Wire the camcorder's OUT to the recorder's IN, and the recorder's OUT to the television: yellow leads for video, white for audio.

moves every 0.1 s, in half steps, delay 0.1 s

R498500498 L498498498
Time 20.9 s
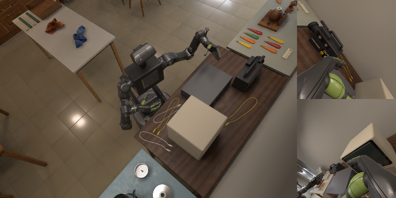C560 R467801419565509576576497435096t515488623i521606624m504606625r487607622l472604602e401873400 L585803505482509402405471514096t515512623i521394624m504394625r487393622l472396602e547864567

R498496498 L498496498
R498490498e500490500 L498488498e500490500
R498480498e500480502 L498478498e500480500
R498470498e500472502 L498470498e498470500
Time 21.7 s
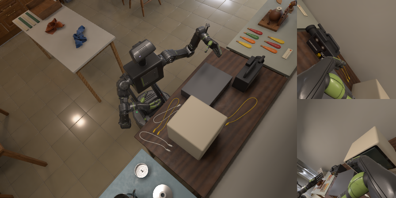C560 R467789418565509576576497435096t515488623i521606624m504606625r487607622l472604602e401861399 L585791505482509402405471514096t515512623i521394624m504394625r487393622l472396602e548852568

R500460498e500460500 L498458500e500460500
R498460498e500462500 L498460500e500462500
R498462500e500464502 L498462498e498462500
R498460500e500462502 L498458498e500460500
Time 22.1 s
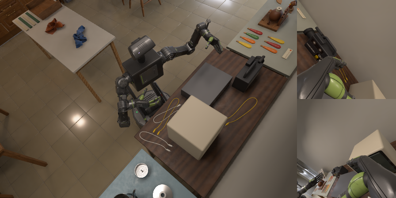C560 R467780419565509576576497435096t515488623i521606624m504606625r487607622l472604602e401852399 L585782505482509402405471514096t515512623i521394624m504394625r487393622l472396602e548843568

R498458498e500460500 L498456498e500458500
R498456498e500458498 L498456498e500458500
R498460498e500460500 L498458498e500460500
R498462498e500464502 L498460500e498462500
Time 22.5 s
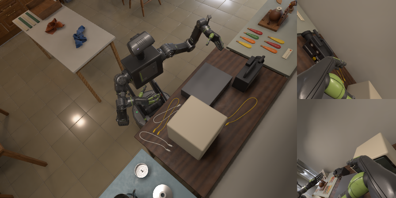C560 R467770418565509576576497435096t515488623i521606624m504606625r487607622l472604602e401843399 L585773505482509402405471514096t515512623i521394624m504394625r487393622l472396602e549834568

R498460498e500462502 L498458500e500460500
R496458499e500460500 L498458498e500460500
R496460499e500460502 L498458498e500460500
R498460500e500462502 L498460498e498462500
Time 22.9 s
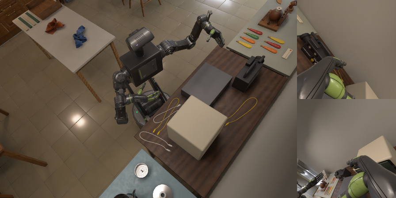C560 R467762418565509576576497435096t515488623i521606624m504606625r487607622l472604602e401834399 L585764505482509402405471514096t515512623i521394624m504394625r487393622l472396602e548825568

R498456500e500458500 L496456499e500458500
R498456498e500456498 L496454499e500456500
R498458498e500458500 L498454500e500458500
R498460500e500462502 L498458500e498460500
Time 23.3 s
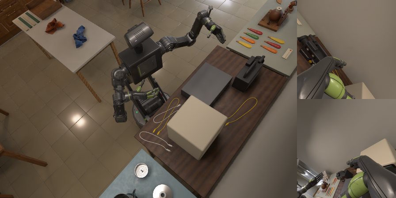C560 R467752418565509576576497435096t515488623i521606624m504606625r487607622l472604602e401824399 L585754505482509402405471514096t515512623i521394624m504394625r487393622l472396602e548815568

R496460499e500460502 L498460500e498462500
R496458499e500460502 L496460497e500462500
R498464500e499464504 L496462497e498464500
R498472500e497474510 L498470500e494472499
